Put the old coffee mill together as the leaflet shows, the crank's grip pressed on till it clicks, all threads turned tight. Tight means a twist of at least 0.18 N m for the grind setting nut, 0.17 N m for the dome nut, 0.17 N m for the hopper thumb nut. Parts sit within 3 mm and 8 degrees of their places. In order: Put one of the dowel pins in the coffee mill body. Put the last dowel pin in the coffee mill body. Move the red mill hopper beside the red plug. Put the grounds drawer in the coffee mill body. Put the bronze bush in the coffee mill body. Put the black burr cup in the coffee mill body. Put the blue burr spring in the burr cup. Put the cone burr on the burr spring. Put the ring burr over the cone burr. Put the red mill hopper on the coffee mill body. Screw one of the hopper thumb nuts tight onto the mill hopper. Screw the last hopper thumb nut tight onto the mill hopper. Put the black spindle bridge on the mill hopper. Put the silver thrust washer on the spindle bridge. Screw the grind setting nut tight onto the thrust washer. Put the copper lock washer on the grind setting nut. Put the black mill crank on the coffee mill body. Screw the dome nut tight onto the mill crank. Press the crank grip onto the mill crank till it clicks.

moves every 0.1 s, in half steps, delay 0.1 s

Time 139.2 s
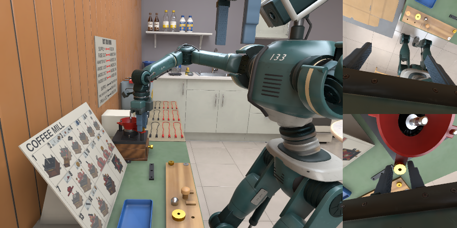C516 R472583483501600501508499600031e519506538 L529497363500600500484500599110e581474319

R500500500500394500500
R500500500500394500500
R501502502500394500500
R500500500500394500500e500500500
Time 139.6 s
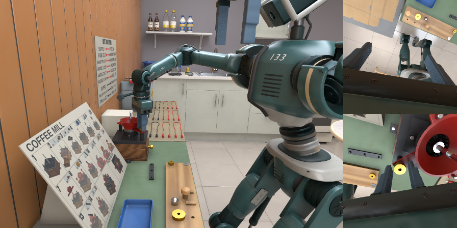C516 R472583483500600502434499575031e519507538 L529497363500600500484500599110e581474319

R500500500500394500500
R500498500500392500500
R500500500500394500500
R498500501500394500500
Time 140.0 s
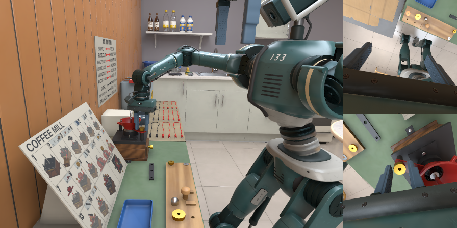C516 R472583483499600502400499504031e519507539 L529497363500600500484500599110e581474319

R500500500500394500500e500498500
R500500500500394500500
R499500498500394500500
R500502500499394498500
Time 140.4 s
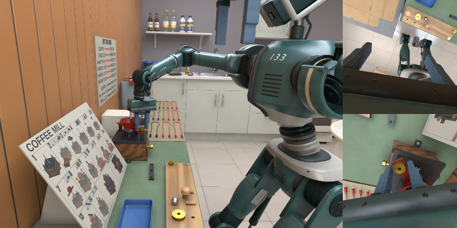C516 R472583483499600501428500431031e519508539 L529496363500600500484500599110e581474319

R500502500502392499500
R500500500500394500500e499496498
R500498500500394500500
R500498500500392500500
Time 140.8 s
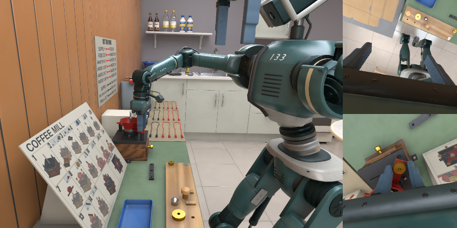C516 R472583483499600500500500400031e519508539 L529497363500600500484500599110e581474319

R500500500500400500500
R500500500500438500500
hold
hold
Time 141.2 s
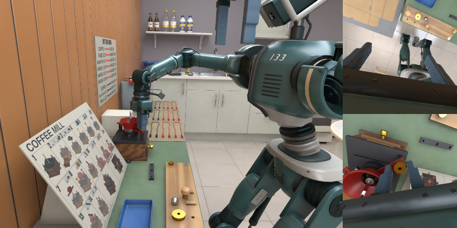C516 R472583483500600500555500417031e519509539 L529497363500600500484500599110e581474319

R500500500500500500469
hold
hold
hold
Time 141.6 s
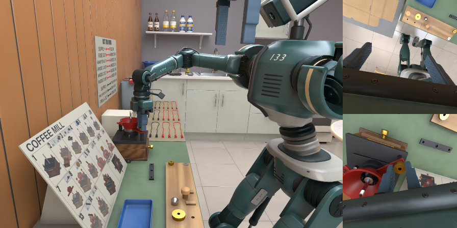C516 R472583483500600500556500417022e519509539 L529497363500600500484500599110e581474319

hold
hold
R500500500500546500500
R500500500500590500500
R500500500500606500500e498490496
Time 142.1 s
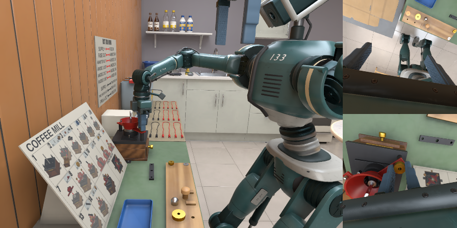C516 R472583483499600500515500401021e519509539 L529497363500600500484500599110e581474319

R500500500500606500500
R500500500500606500500
R500500500500608500500
R500500500500608500500
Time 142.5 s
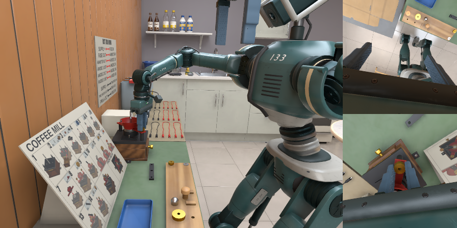C516 R472583483499600501447500415021e519508539 L529497363500600500484500599110e581474319

R499500498500606500500
R499500498500606500500e498492496
R499500498500608500500
R499500498500608500500
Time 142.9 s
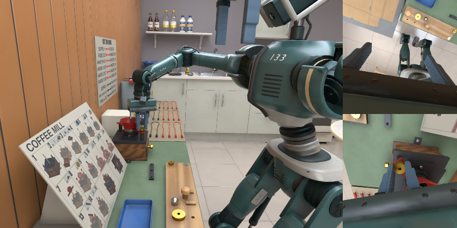C516 R472583483500600501401500490021e519507539 L529496363500600500484500599110e581474319

R497500499500606500500
R497500499500606500500e498492496
R497500499500606500500
R497500499500608500500
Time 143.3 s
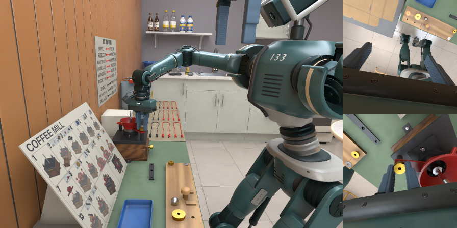C516 R472583483500600502417499556021e519506538 L529496363500600500484500599110e581474319

R497500499500608500500
R497500499501608502500
R497500499501608502500e498492496
R497500499501608502500
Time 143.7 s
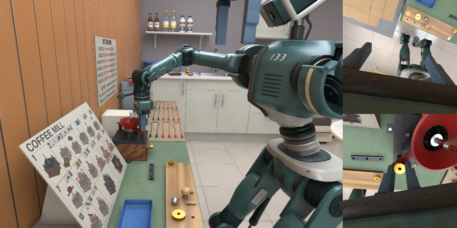C516 R472583483501600501484499599021e519506538 L529496363500600500484500599110e581474319

R497500499501606502500
R496500500501606502500
R496500500500608500500e502490499
R496500502500608500500
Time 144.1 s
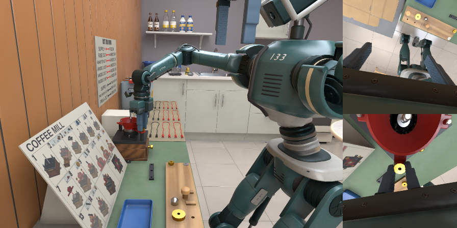C516 R472583483501600501560499580021e519505537 L529497363500600500484500599110e581474319

R500500500500490500500
hold
hold
hold
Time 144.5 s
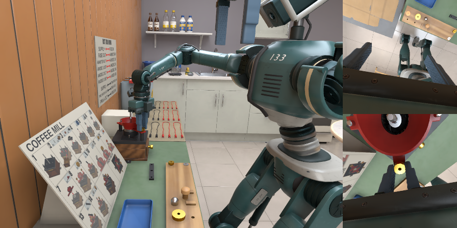C516 R472583483501600501557499582021e519505538 L529496363500600500484500599110e581474319

hold
R500500500500516500500
R500500500500530500500
R499500498500536500500
R499500498500536500500
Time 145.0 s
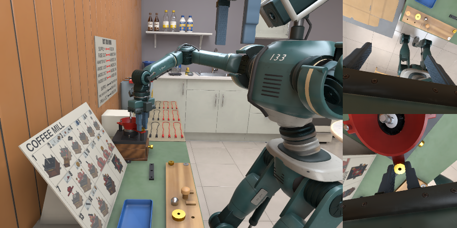C516 R472583483501600501570499572021e519505538 L529496363500600500484500599110e581474319

R500500500500490500500
hold
hold
hold
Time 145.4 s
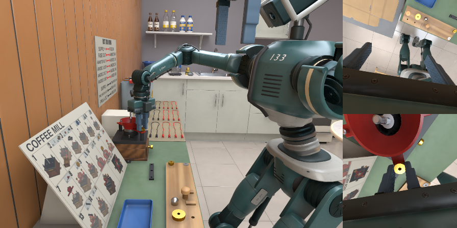C516 R472583483501600501567499574021e519505538 L529497363500600500484500599110e581474319

hold
R500500500500514500500
R500500500500528500500
R500500500500538500500
R500500500500538500500
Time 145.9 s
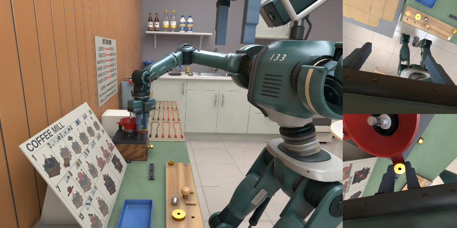C516 R472583483501600500578499562021e519505538 L529497363500600500484500599110e581474319

R500500500500524500500
hold
hold
R498500501500514500500
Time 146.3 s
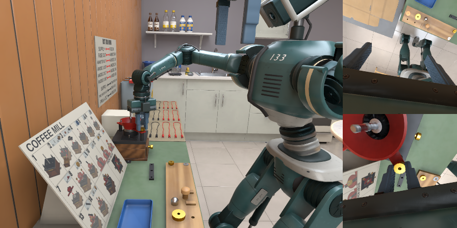C516 R472583483501600500584499555022e519505538 L529497363500600500484500599110e581474319

R498500501500526500500
R500500500500530500500
R500500500500528500500
R500500500500518500500
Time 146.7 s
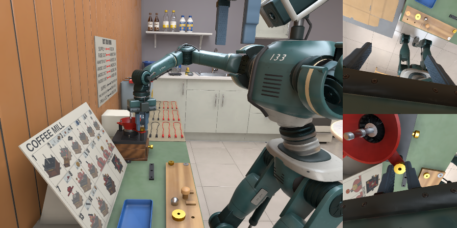C516 R472583483501600500592499540023e519505538 L529497363500600500484500599110e581474319

hold
hold
R500500500500502500510
hold
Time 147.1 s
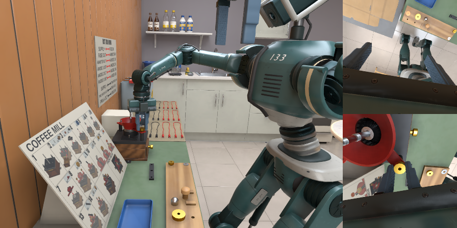C516 R472583483501600500594499535023e519505538 L529497363500600500484500599110e581474319

hold
hold
R500500500500492500500
R500500500500458500500e498494496
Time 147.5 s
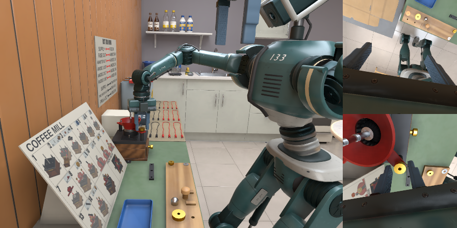C516 R472583483501600500594499535033e519505538 L529497363500600500484500599110e581474319

R500500500500422500500
R499500498498406501500
R500502500498402501500
R500500500501402502500
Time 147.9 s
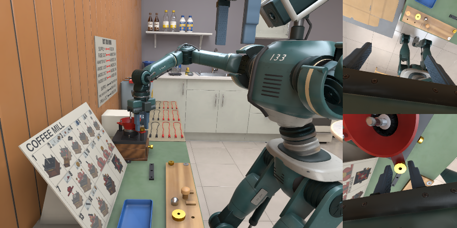C516 R472583483501600500552500585033e519506538 L529497363500600500484500599110e581474319

R500500500501400502500
R500500500498400501500e500500500
R500500500498400501500
R500498500498402501500
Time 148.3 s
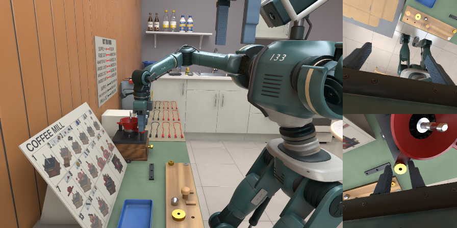C516 R472583483501600500488500599033e519506538 L529497363500600500484500599110e581474319

R501496502500410500500
R503482501500440500500
R509466501500476500500
R523470503500488500500
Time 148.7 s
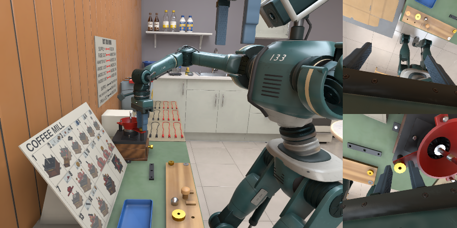C516 R473580483501600500439501579033e520506540 L529497363500600500484500599110e581474319

R540486507500482500500
R557512513500474500500
R570534512500468500503e527506534
R569546504500466500500
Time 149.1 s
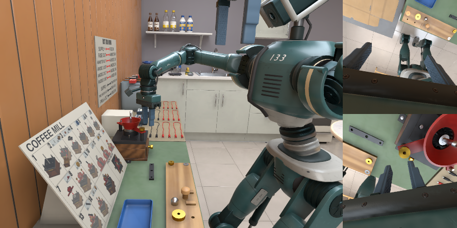C516 R485581485500600500425500566036e525506546 L529496363500600500484500599110e581474319

R562548492500464500500
R553550476500464500500
R547552461500464500500
R538550450500466500500
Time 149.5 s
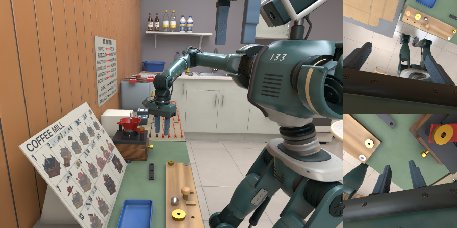C516 R496590482500600500411500546036e524510546 L529497363500600500484500599110e581474319

R532550441500466500500
R526548437500466500500e458520442
R520546438500470500500e460518441
R511538454500480500500e471516456
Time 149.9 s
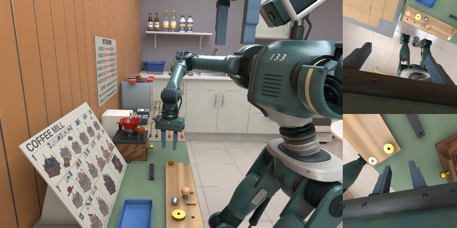C516 R503601469500600501402500521036e516514534 L529497363500600500484500599110e581474319

R507532475500488500500
R502518490
hold
R500498500498500501500
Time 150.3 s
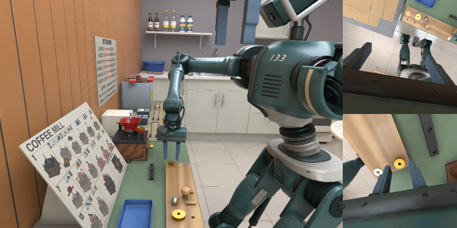C516 R504607464500600501401500513036e513516530 L529497363500600500484500599110e581474319

hold
hold
R500512500500502500500
R500524500500504500500
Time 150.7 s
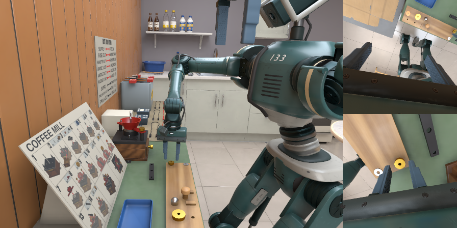C516 R504607464500600500401500513036e514517530 L529496363500600500484500599110e581474319

R500524500
R500518500
hold
hold
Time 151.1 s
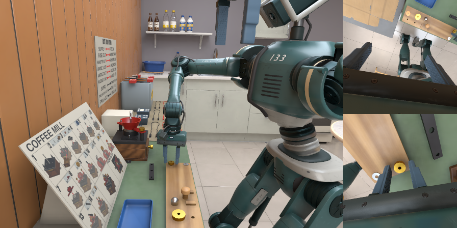C516 R504611464500600500401500515036e513519529 L529497363500600500484500599110e581474319

R500500500500500500464
hold
hold
hold
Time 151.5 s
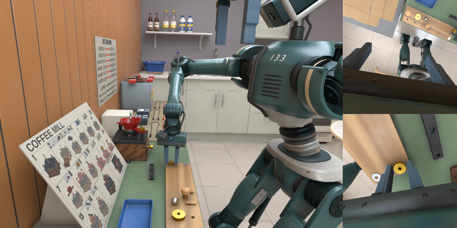C516 R504611464500600500401500515022e513519529 L529497363500600500484500599110e581474319

hold
hold
R498496501
R496480506500498500500
R493460514500494500500
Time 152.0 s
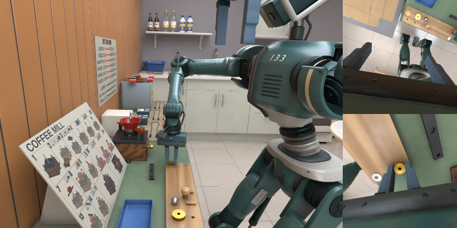C516 R504611464500600500401500515021e514518530 L529497363500600500484500599110e581474319

R482444534500484500500
R470438554500472500500
R465440567500466500500
R463446572502466499500
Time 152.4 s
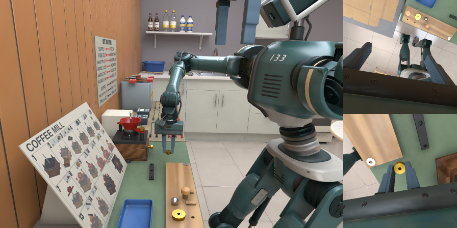C516 R499599473500600500400500499021e520511541 L529497363500600500484500599110e581474319

R460450571502466499500e538472545
R459450569500464500500
R457448568500464500500
R455448564502464499500
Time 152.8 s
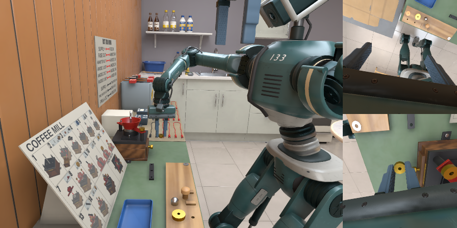C516 R490587488500600500404500473021e528507550 L529497363500600500484500599110e581474319

R450450558502466499500
R445450551500466500500
R440450544500464500500
R436448538501464502500
